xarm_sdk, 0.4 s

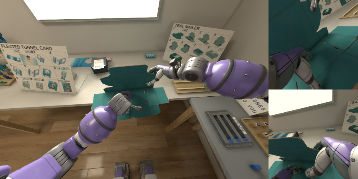R 486 -107 959, -5 68 -73, 99 -7 -13, 65, tips 15 6 124, 22 86 125, 4 88 125, -13 90 122. L 418 12 816, 0 0 -100, -99 14 0, 96, tips 15 12 123, 21 -106 124, 5 -108 125, -12 -107 122. Base. Camera 150 -5 1328, 59 -4 -80, -7 -100 0
right.set_servo_cartesian([486.5, -107.3, 959.2, -169.7, -42.0, 79.0])
right.set_gripper_position(577)
right.move_thumb(15.4, 6.4, 124.0)
right.move_index(21.6, 85.6, 125.1)
right.move_middle(4.0, 87.5, 125.3)
right.move_ring(-12.6, 89.6, 121.8)
left.set_servo_cartesian([418.0, 12.4, 816.2, -179.7, 0.1, -98.2])
left.set_gripper_position(850)
left.move_thumb(15.0, 12.2, 123.0)
left.move_index(21.1, -106.0, 124.1)
left.move_middle(5.3, -108.3, 124.9)
left.move_ring(-12.5, -106.9, 121.5)
base.move(0.0, 0.0, 0.0)

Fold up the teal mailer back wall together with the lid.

right.set_servo_cartesian([421.9, -105.5, 935.3, -178.9, -34.2, 85.7])
right.move_thumb(15.5, 6.5, 124.0)
right.move_index(20.7, 86.7, 125.1)
right.move_middle(4.0, 86.8, 125.3)
right.move_ring(-12.6, 86.5, 121.8)
left.set_servo_cartesian([415.2, 12.3, 807.7, -181.9, 0.0, -98.6])
left.move_thumb(15.1, 12.0, 123.1)
left.move_index(21.1, -105.7, 124.2)
left.move_middle(6.2, -100.1, 126.9)
